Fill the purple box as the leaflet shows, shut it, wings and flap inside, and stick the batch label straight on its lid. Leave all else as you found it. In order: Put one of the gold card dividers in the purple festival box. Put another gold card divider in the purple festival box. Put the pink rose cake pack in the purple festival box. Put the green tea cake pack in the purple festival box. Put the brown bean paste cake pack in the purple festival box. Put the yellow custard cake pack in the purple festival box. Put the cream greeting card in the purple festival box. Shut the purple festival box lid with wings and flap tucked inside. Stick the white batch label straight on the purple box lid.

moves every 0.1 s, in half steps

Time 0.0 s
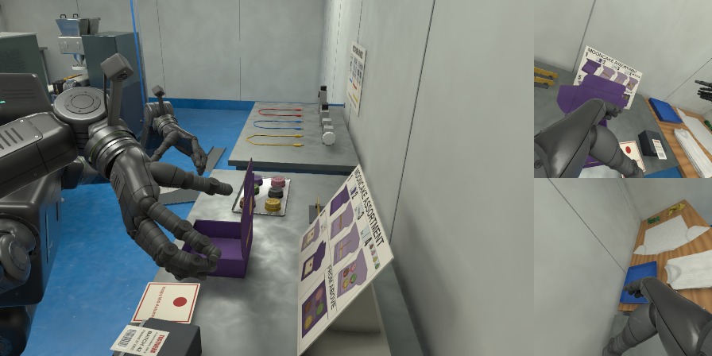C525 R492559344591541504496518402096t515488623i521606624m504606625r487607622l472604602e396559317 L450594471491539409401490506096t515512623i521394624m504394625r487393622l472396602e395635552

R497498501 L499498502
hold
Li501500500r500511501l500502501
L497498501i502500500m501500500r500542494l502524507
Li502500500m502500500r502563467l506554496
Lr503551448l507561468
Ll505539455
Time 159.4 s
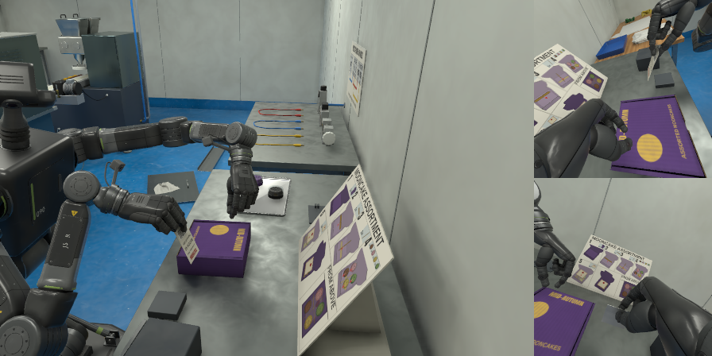C525 R458621437550585518586454477000t515542624i517554625m506544567r490541560l478540555e395649380 L482635479476597491464500593003t515467624i516440625m506456574r490460566l479461559e428600555

R516516593489520473500 Lm501500500
R515520588491514464500
R511528586492504455500e493536534
R510530580491494453500e478538514
R507532575491480450500e466538493
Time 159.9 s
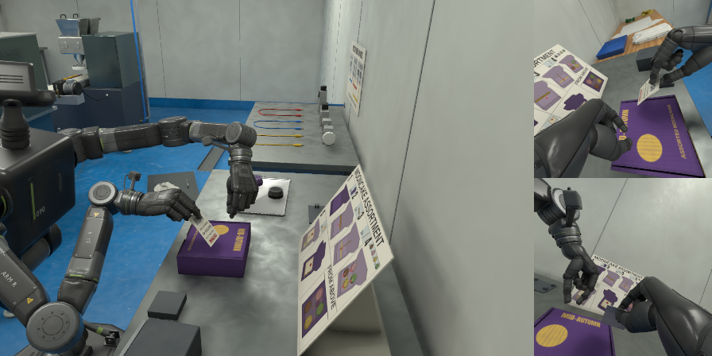C525 R462627458576564510564427478000t515542624i517554625m506544567r490541560l478540555e399655393 L482634479476597491464500593003t515467624i516440625m507456574r490460566l479461559e428600555

R507532568491472453500e459534479
R506536555491468460500e461524468
R508536542493470468500e466514469
R507532525494478481500
R506522512497488491500
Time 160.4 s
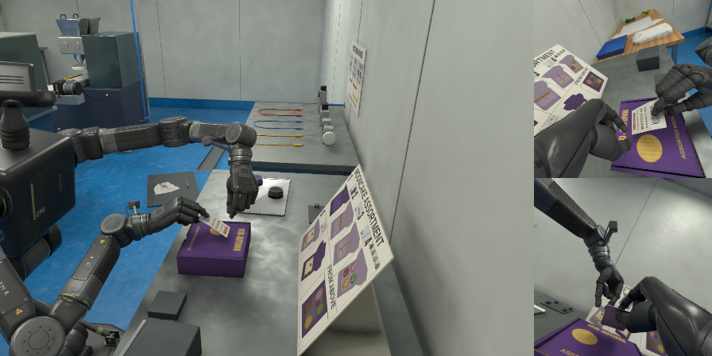C525 R465634470587543525545411496000t515542624i517554625m506544567r490541560l478540555e390661387 L482634479476597491464500593003t515467624i516440625m507456574r490460566l479461559e428601555

R502512504
hold
Rt501504499r500501499
hold
hold
R498498499501500498500 L498498496
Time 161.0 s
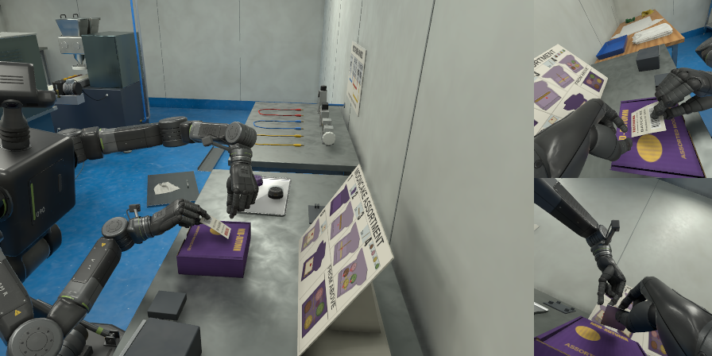C525 R465636470587542525545411496000t515542624i517554625m506544567r490542560l478540554e389661387 L482634479476597491464500593003t515467624i516440625m507456574r490460566l479461559e428601555

R500500500502500497500 L497500491
R500506500503502495500 L494502484
R500508500503502495500 L491504477
R498512499503500495500 L492504473
R498512499502500494500 L492506473
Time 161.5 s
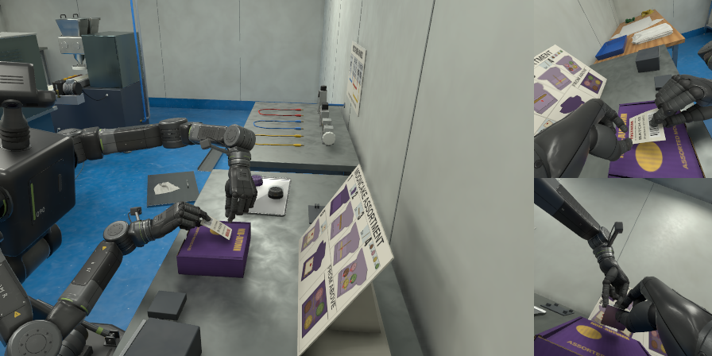C525 R465637470589539526541409493000t515542624i517554625m506544567r490542560l478540554e388664387 L482636475476597491464500593003t515467624i516440625m507456574r490460566l479461559e429601553

R498512499 L494506474
R499512502 L491508474
R497512501 L491514482
R496512499 L488520489
R494512498 L488526496e500508507
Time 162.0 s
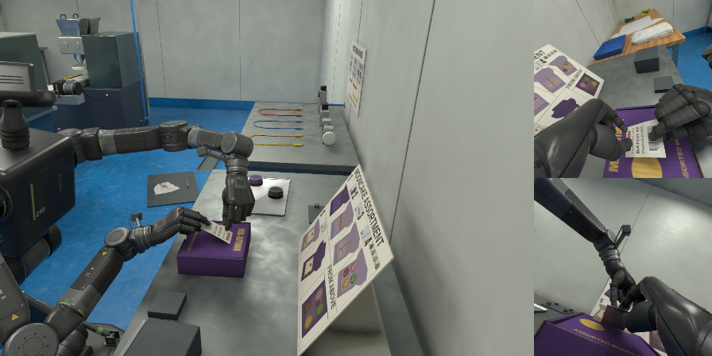C525 R465641470589537526540409493000t515542624i517554625m506544567r490542560l478540554e385666387 L480639469476597491464500593003t515467624i516440625m507456574r490460566l479461559e430603550

R493512500 L488528499
R493510500 L491530503
R496506499 L492526502
L493524500
L496520499
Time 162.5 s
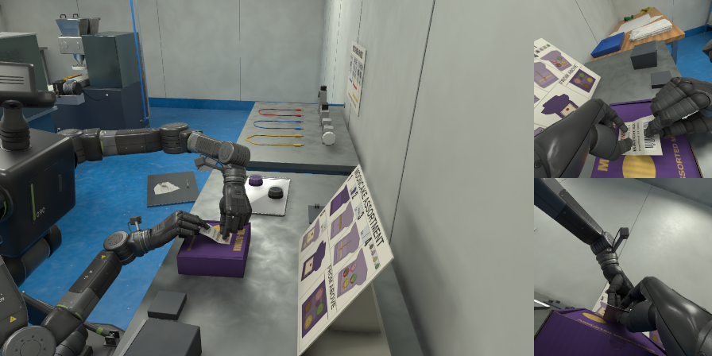C525 R464644470589537526540409493000t515542624i517554625m506544567r490542560l478540554e384667387 L478646469476597491464500593003t515467624i516440625m507456574r490460566l479461559e429606552

L497514501
L496514502
hold
hold
Rt501503499i500497499 L497514501
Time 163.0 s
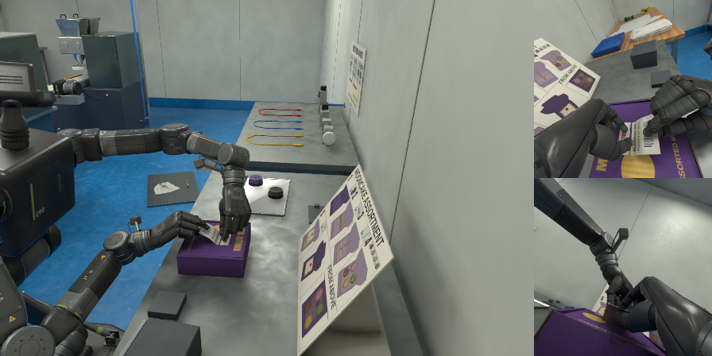C525 R464644470589537526540409493000t515542624i517554625m506544567r490542560l478540554e384667387 L478647469476597490463500593003t515466624i516440625m507456574r490460566l479461559e429606553

Rt500501500i500499500
Rt500499500i500501500 Lt499501500i499499500
Rt500498500i500501500
Rt500498500i500502500
Rt500497500i500503500
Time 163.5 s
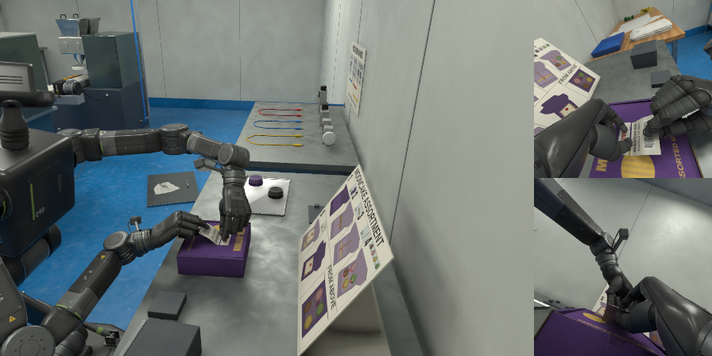C525 R464644470589537526540409493000t515541624i516555625m506544567r490542560l478540554e384667387 L478647469476597490464500593003t515467624i516440625m507456574r490460566l479461559e429606552

Rt500493500i499505500m500500501r500500501l500500501
Rt500491500m500499503r500498503l500500502 Lt499501501
Rt500491500m500499504r500498503
Rm500499504r500498503l500500502
Rt501496500m500500502r500500502
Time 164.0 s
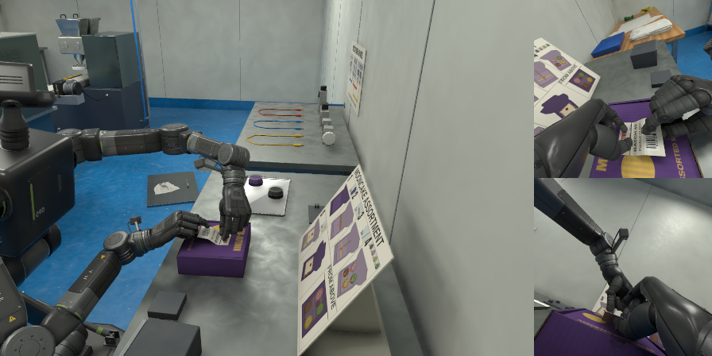C525 R464643470589537526540409493006t515531624i516560625m506543571r490540563l478540556e384667387 L478647469476597490463500593003t515466624i516440625m507456574r490460566l479461559e429606552

Rt501498500m500500502r500500502l500500502
Rt501500500m500501502r500500502
Rr500500502l501499502
Rt501502500
R497498501 Li499499501
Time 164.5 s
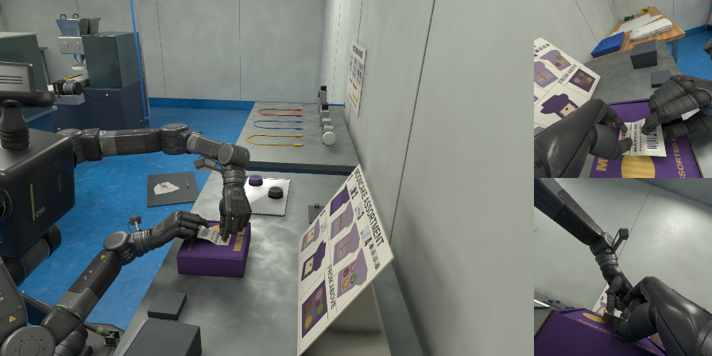C525 R464643470589537526540409493007t515530624i516560625m506544574r490540566l479540559e384667387 L478647469476597491463500593003t515466624i516440625m507456574r490460566l479461559e429606552

R494498501t501502500e500496500
R489498502t501502500e498498499
R484496501501500498500e496500499 Lt498502500i499498500
R479496502t501503500e494504498 Li499497500
R474494502t501505500
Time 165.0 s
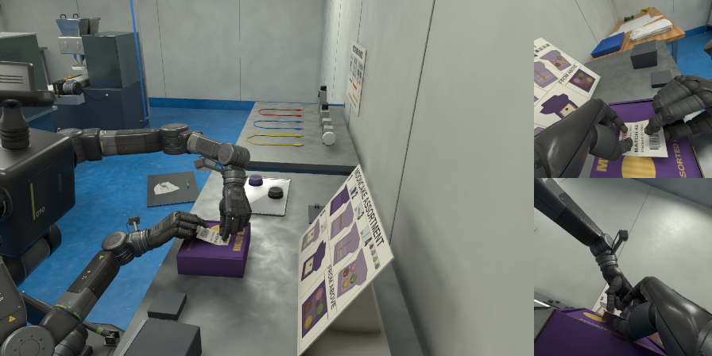C525 R463644470590536526539408493007t514530625i516560625m506544574r490540566l479539559e383667387 L478647469476597490464500593003t517467624i516441625m507456574r490460566l479461559e429606552

R474494502
R477494501t501505499 Lt495501500i499496501
R482494502t502505498
R482492502t503506498 Lt493500500i499495501
Lt493500500
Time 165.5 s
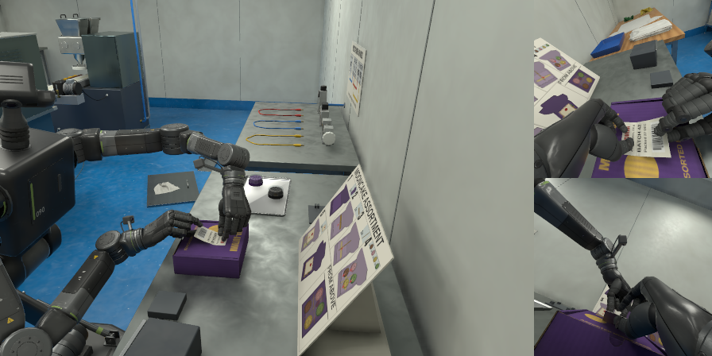C525 R458643470590536526539408493002t515535624i516560625m506544574r490540566l479539559e382668386 L478647469476597490464500593004t518467624i516441625m507456574r490460566l479461559e429606553

Rt500499500 Lt493500500i499495501
Lt493501500
Lt493501500
Rt499498500
hold
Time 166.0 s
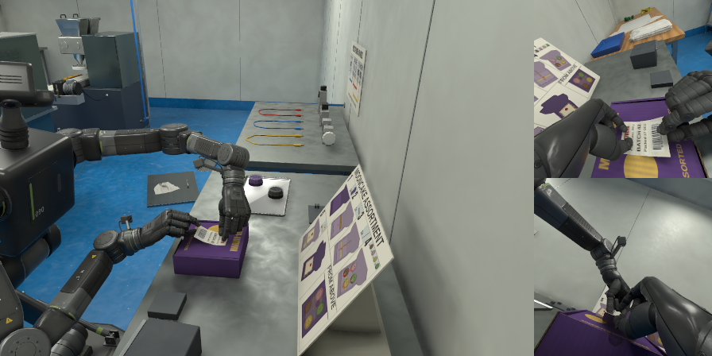C525 R458643470590536526539408493003t516533624i516560625m506544574r490540566l479539559e381668386 L478647469476597490463500593003t516466624i516440625m507456574r490460566l479461559e429606552

R500500500
Lt493501500
hold
R500500500 Lt492502499
hold
hold
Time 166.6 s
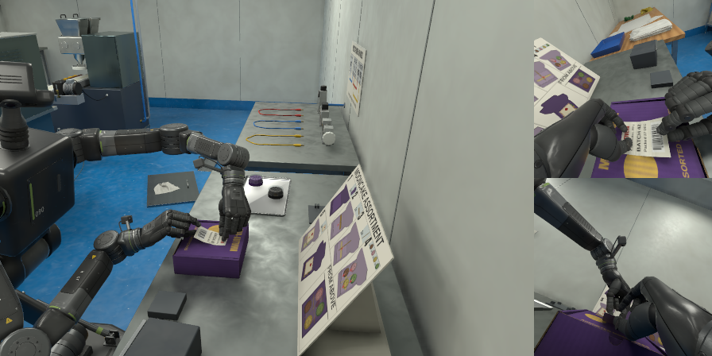C525 R458643470590536526539408493004t515532624i516560625m506544574r490540566l479539559e381668386 L478647469476597490463500593003t514466624i516440625m507456574r490460566l479461559e429606552

hold
R496496499 Lt500498500i500502500r500500499
R488492499t500496500i500504500 Lt502494499i501507498m500500497r500500497l500500498
R478480500t500491500i499510500 L497514501t502493499i501508498
R473470496498496499500t500486500i499515500 L493512500500502500500m500500497r500500497l501500497
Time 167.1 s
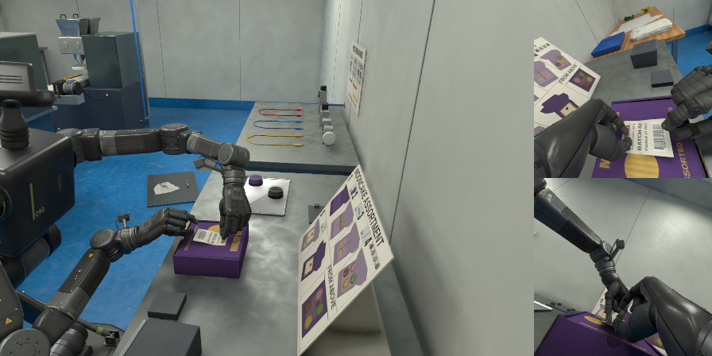C525 R455641470589536526539408493013t515527624i515567625m506544574r490540566l479539559e381668386 L478647470476597491463500593000t515464623i517446624m507456572r490460564l479461558e429606553

R475464483497486498500t500485500i499515500 L487510498500504500500t500502501i499494502m499500502r500500502l500500502
R479466466493476495500i500510500e487446420 L483510496500504500500t500508502i499490502r500500502l500500502
R486474449490464493500 L476508496t501513502i499489501
R495484441487454494500 L467508499t502514502i499490501m500500501r500500501
R506490439485452504500 L463508504501502503500t502513502i499492501
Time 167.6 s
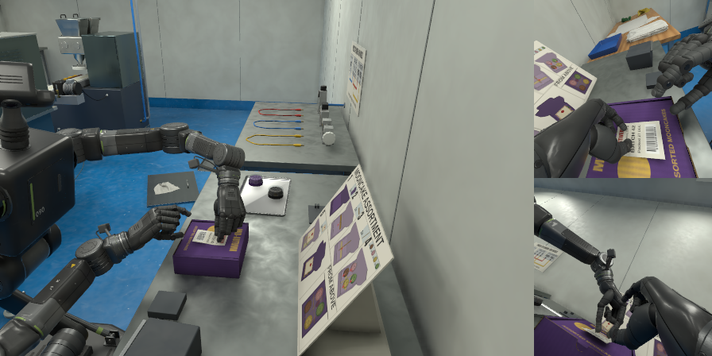C525 R452635460581536547535407511032t515514624i515579625m506544574r490540566l479539559e375654366 L473647469477597491465500594008t514469624i516436625m506456574r490460566l479461559e429606555

R516490441484454516500 L462508506t502511502
R524490444486462524500 L461508507t502510501i499497500
R529490444487470530500 L461508507
R530492446492484533500 L464508507t501504500i499500500e492496522
R532492447496498534500 L469508506t500494499i501504499m500500499
